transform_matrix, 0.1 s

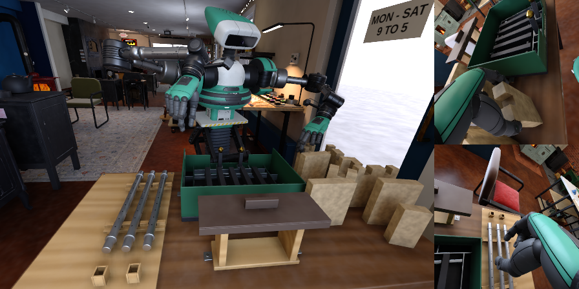R 459 -333 284, 1 0 -100, 70 -71 1, 20, tips 15 23 124, 15 71 126, 7 43 74, -10 40 66, -22 39 59. L 448 192 136, 0 0 -100, -25 97 0, 75, tips 15 -6 125, 24 -96 126, 6 -96 125, -10 -40 64, -21 -39 57. Base. Camera 996 -485 455, -84 39 -38, 41 91 4
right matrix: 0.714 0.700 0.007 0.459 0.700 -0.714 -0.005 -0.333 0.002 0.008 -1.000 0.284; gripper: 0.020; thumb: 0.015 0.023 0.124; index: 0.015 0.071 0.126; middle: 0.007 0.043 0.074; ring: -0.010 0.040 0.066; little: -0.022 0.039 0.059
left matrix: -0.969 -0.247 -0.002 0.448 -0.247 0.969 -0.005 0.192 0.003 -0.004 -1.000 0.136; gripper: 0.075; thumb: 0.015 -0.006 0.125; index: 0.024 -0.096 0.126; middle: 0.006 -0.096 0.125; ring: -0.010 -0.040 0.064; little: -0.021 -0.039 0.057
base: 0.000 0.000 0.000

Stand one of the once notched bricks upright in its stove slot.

right index: 0.015 0.072 0.125; middle: 0.007 0.044 0.074; ring: -0.010 0.040 0.065
left matrix: -0.969 -0.247 -0.001 0.449 -0.247 0.969 -0.005 0.192 0.003 -0.004 -1.000 0.146; gripper: 0.060; thumb: 0.016 -0.029 0.123; index: 0.023 -0.082 0.126; middle: 0.006 -0.084 0.124; ring: -0.010 -0.040 0.061; little: -0.020 -0.039 0.055
